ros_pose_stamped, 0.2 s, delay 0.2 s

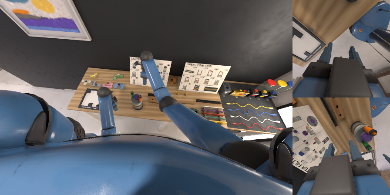R 586 69 302, 0 0 -100, -96 27 0, 50. L 362 306 201, 0 0 -100, -78 -62 0, 56. Base. Camera 94 8 947, 46 6 -89, 13 -99 0
right_pose: {position: {x: 0.5857, y: 0.0689, z: 0.3024}, orientation: {x: -0.606, y: 0.796, z: 0.000, w: 0.001}}
right_gripper: {position: 0.0500}
left_pose: {position: {x: 0.3624, y: 0.3057, z: 0.2008}, orientation: {x: 0.900, y: -0.435, z: 0.000, w: 0.001}}
left_gripper: {position: 0.0557}
base: {forward: 0.0000, left: 0.0000, turn_left: 0.000}

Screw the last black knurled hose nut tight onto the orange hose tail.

finished: true
